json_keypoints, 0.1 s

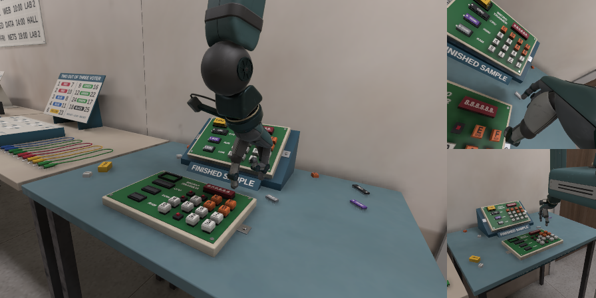R 461 -75 80, -4 5 -100, 96 -27 -5, 47, tips 15 5 122, 15 90 124, 6 43 74. Base. Camera 63 -249 272, 82 50 -29, 53 -85 5
{"arm": {"points": [466.0, -81.2, 199.8, 429.2, -66.3, 81.8, 493.1, -84.6, 78.3], "thumb": [15.1, 4.9, 122.3], "index": [15.0, 89.7, 124.3], "middle": [6.4, 43.3, 74.1]}, "base": [0.0, 0.0, 0.000]}

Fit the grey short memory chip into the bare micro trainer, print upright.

{"arm": {"points": [517.2, -83.2, 176.2, 490.4, -94.8, 57.0, 541.7, -98.8, 57.0], "thumb": [16.0, 15.6, 107.3], "index": [15.9, 78.3, 109.0], "middle": [6.4, 43.3, 74.2]}}
